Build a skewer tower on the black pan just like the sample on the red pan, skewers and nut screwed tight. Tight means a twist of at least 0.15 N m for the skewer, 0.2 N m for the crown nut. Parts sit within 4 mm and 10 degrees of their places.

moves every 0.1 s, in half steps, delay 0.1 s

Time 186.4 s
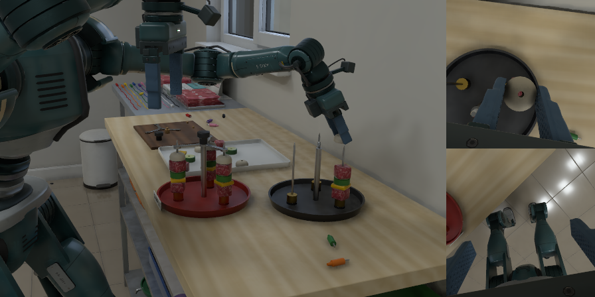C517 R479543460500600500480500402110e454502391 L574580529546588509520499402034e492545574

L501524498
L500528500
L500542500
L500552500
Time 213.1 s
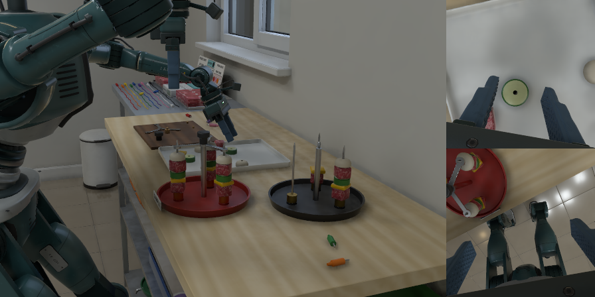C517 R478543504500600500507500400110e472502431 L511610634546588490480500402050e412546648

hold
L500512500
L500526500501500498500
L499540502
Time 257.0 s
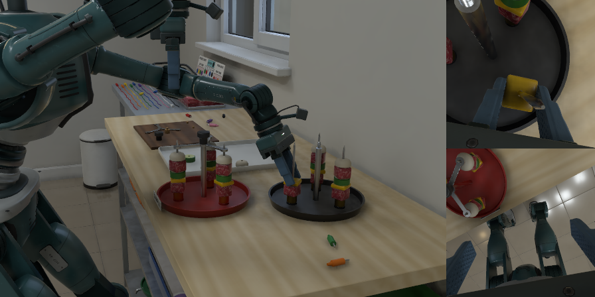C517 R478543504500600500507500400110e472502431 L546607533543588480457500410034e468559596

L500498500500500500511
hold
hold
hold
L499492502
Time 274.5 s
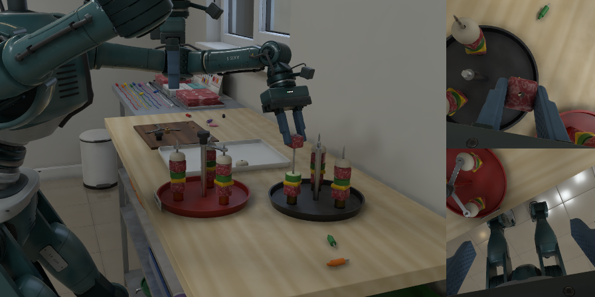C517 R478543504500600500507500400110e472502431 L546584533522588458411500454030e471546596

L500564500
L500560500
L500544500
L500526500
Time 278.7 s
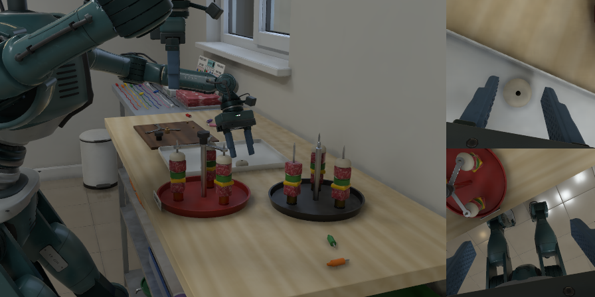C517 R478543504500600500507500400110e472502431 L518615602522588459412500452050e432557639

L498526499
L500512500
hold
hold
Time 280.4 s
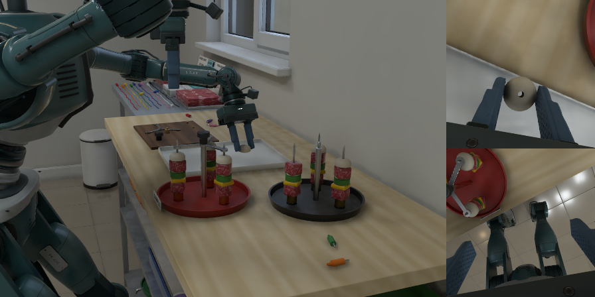C517 R478543504500600500507500400110e472502431 L520606596523588459412500452036e434555639

L533446414
L533446414
L533446414
L532448416498502499500
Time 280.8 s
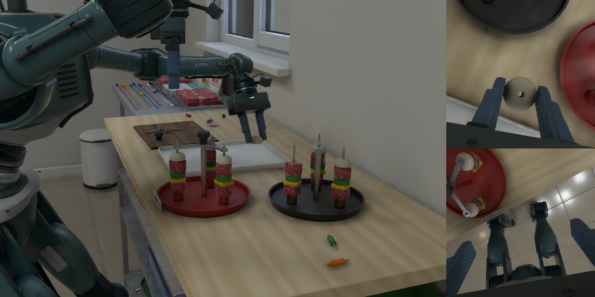C517 R478543504500600500507500400110e472502431 L527594578522588459412500453036e445553632

L533448414
L536452413
L535458409
L535466409
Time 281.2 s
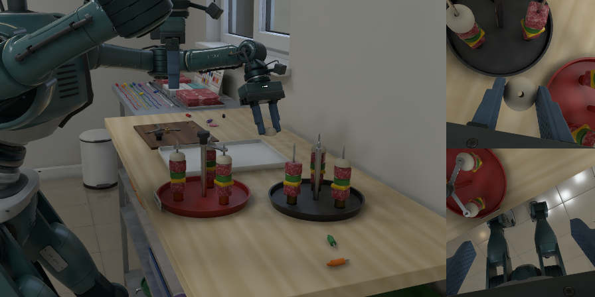C517 R478543504500600500507500400110e472502431 L534584559522588458411500454036e457549621

L533474414501502498500
L526484433
L517494457
L510498480
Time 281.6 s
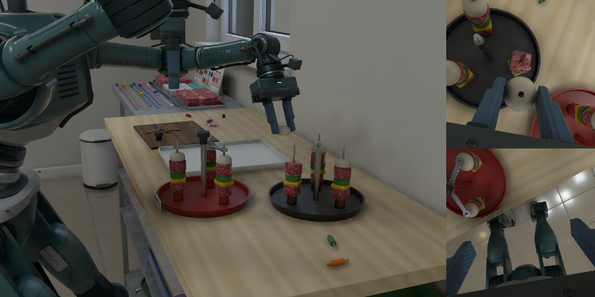C517 R478543504500600500507500400110e472502431 L540579543521588458411500455036e467546608

hold
hold
hold
L507500488
L515500473
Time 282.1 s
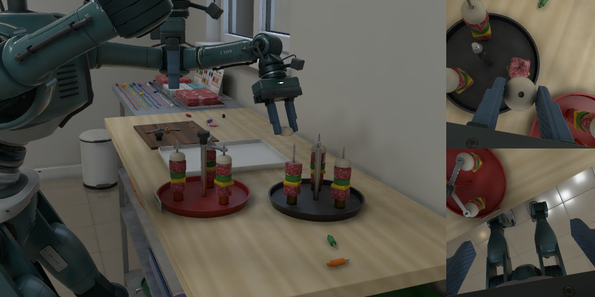C517 R478543504500600500507500400110e472502431 L541579541522588458411500455036e468546605

L520500460
L520502459
L515510472
L507518488
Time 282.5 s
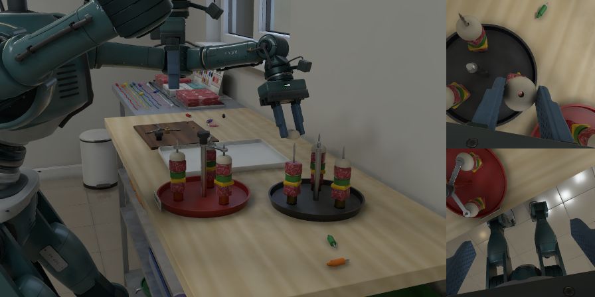C517 R478543504500600500507500400110e472502431 L545579534522588458411500455036e471545598

L503526499
L500530500
L500542500
L499552502
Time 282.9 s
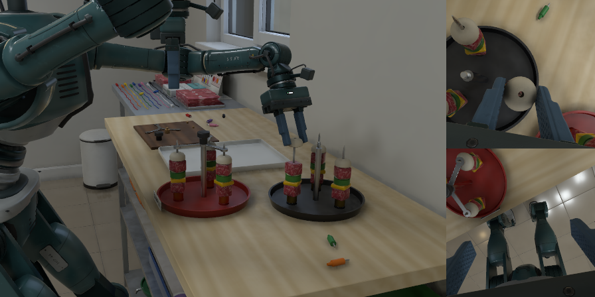C517 R478543504500600500507500400110e472502431 L546584532522588458411500455036e471547596

L500544500
L500528500
hold
hold
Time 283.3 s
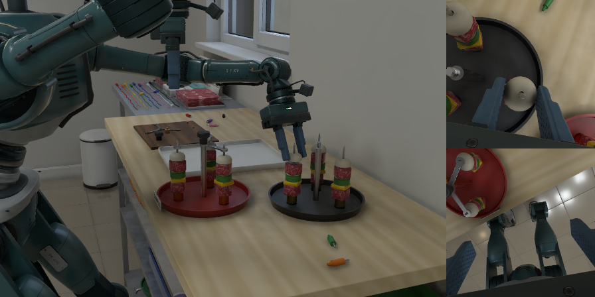C517 R478543504500600500507500400110e472502431 L546593532522588458411500454036e471551596

L500500500
hold
L500500500500500500512
hold
hold
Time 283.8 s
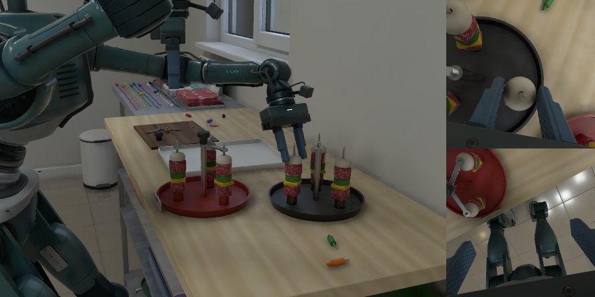C517 R478543504500600500507500400110e472502431 L546593532522588458411500454043e470551596

hold
L500498500
L499484504
L495466509
L486442525
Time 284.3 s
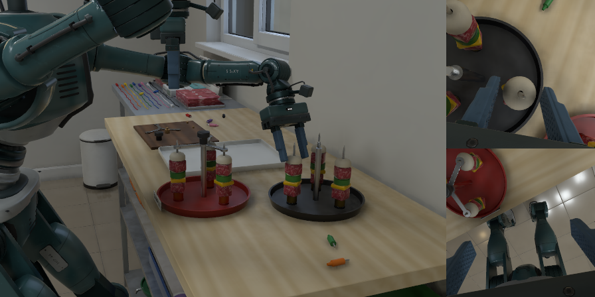C517 R478543504500600500507500400110e472502431 L546592533522588458411500455048e470551596

L476432544501498503476
L460456577502490505500
L446492601506484507500
L438512616505482508500
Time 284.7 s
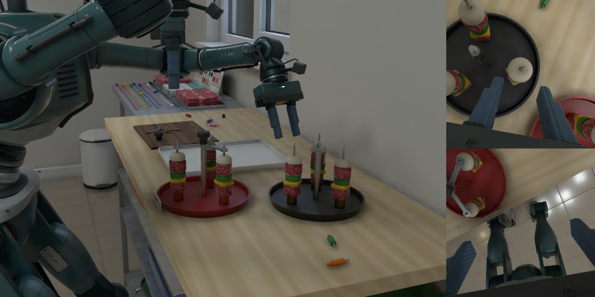C517 R478543504500600501507501400110e472502431 L540581542522589459412500452035e467546606

L436516617505482508500
L434520616506482511500
L434520616506482511500
L433520618506482511500
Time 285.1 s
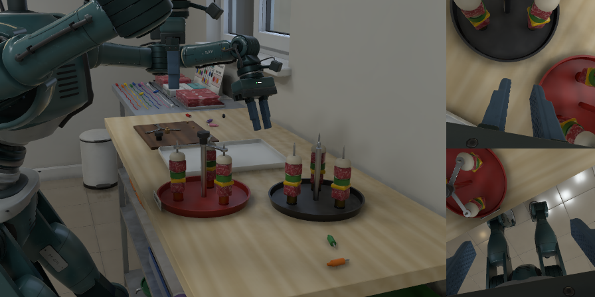C517 R478543504500600501507501400110e472502431 L527583567522592467420497440024e453547626

L435518619507480509500
L436518617507480509500
L434518616507482509500
L434518616505482508500
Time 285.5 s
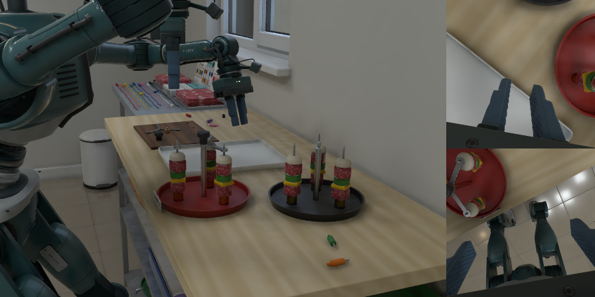C517 R478543504500600501507501400110e472502431 L513587592520594474430496429024e435546640

L434516616505482508500
L434516616506480511500
L436518617506480511500
L436518617507482509500
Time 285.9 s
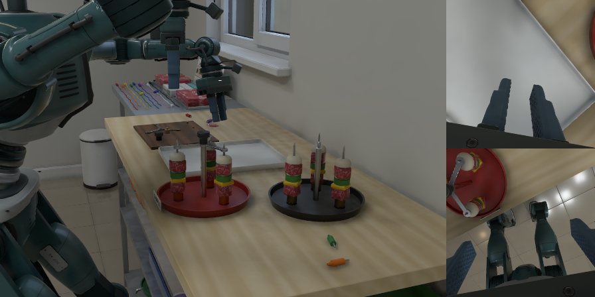C517 R478543504500600501507501400110e472502431 L499591617517597481441495420024e417542648

L434516616507482509500
L435516614507480509500
L435516614507480509500
L435516614507482509500
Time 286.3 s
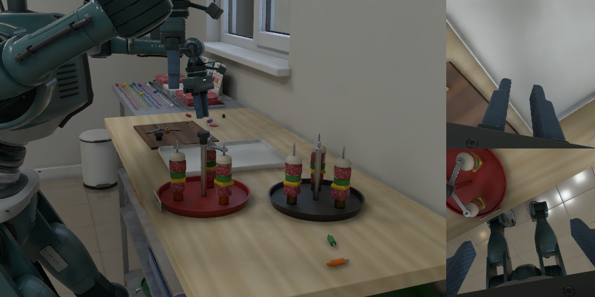C517 R478543504500600501507501400110e472502431 L485595642513598488453495412024e402537650

L434516616507482509500
L434518616505480508500
L436518615506480507500
L437522613508482507500
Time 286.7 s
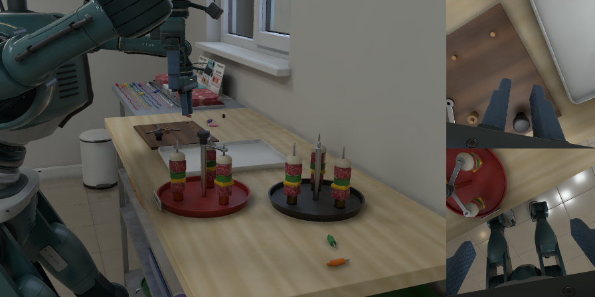C517 R478543504500600501507500400110e472502431 L471598667508599493466496406024e394533650

L439524607507482509500
L444528594505484508500
L452532580505486508500
L467532558504488506500
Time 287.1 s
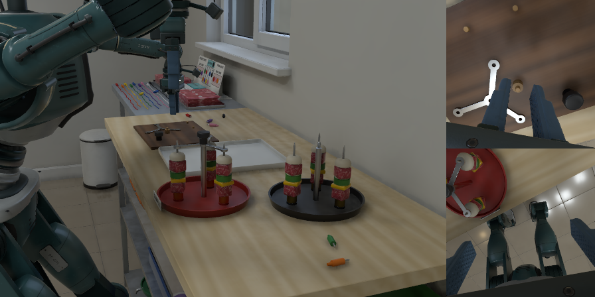C517 R478543504500600501507500400110e472502431 L458603690503600498479499402024e394534650

L483526534503492503500
L492516516
hold
hold
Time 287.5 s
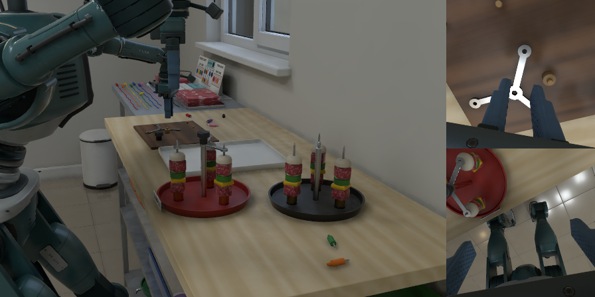C517 R478543504500600500507500400110e472502431 L453609699500600500485500401024e398536650

hold
L500514500
L500532500
L500544500
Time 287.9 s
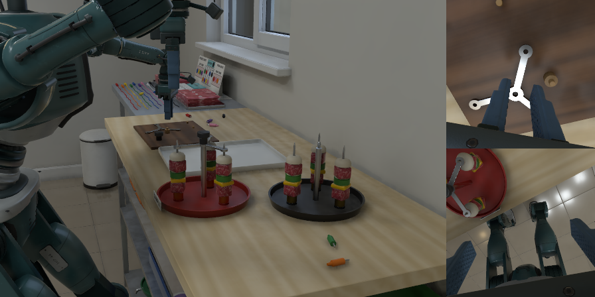C517 R478543504500600500507500400110e472502431 L453611699500600500485500401024e398536650

L500546500
L500540500
L499532502500498500500
L500518500
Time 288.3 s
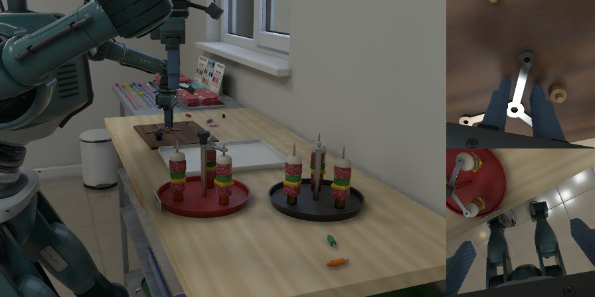C517 R478543504500600500507500400110e472502431 L453620699500600500485500401024e400540650

hold
hold
L500502500500500500476
hold
hold
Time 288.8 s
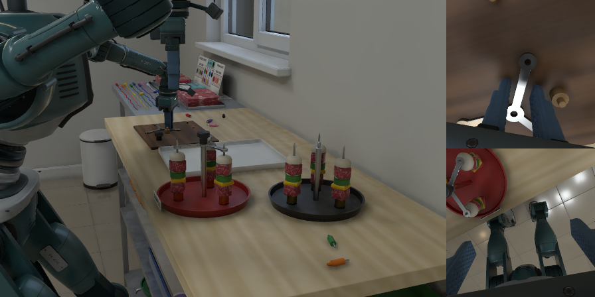C517 R478543504500600501507500400110e472502431 L453621699500600500486500401019e401540650

hold
hold
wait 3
L500490500
L500476500
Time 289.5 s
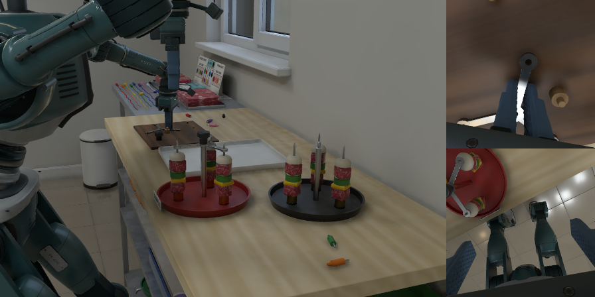C517 R478543504500600501507500400110e472502431 L453621699500600500486500401009e401540650

L501452503
L500438500
L500446500
L500464500
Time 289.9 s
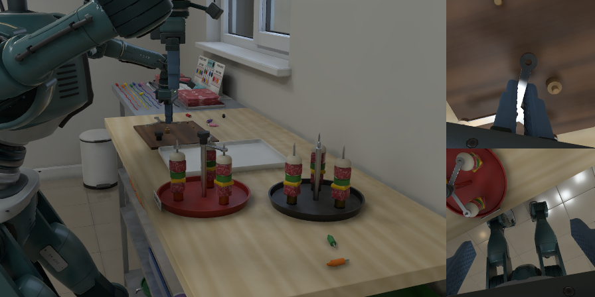C517 R478543504500600500507500400110e472502431 L453613699500600500486500401009e398537650

L500482500
hold
hold
hold
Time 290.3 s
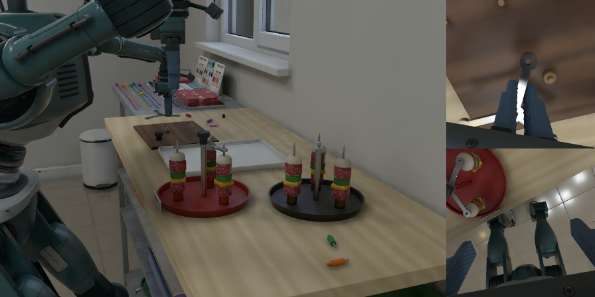C517 R478543504500600500507500400110e472502431 L452608699500600500486500401009e397536650

hold
hold
L502502501
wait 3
B500499499
B502496490
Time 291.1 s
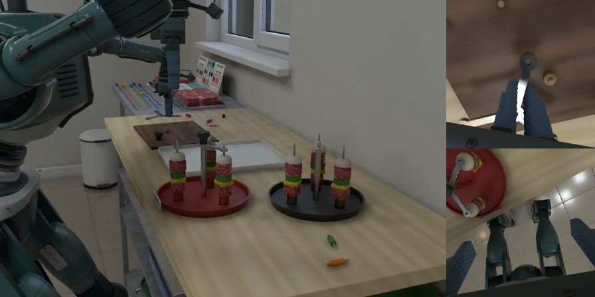C517 R478543504500600500507500400110e472502431 L453608699500600500486500401009e398536650

B504491473
B506485455
B507480444
B508479439
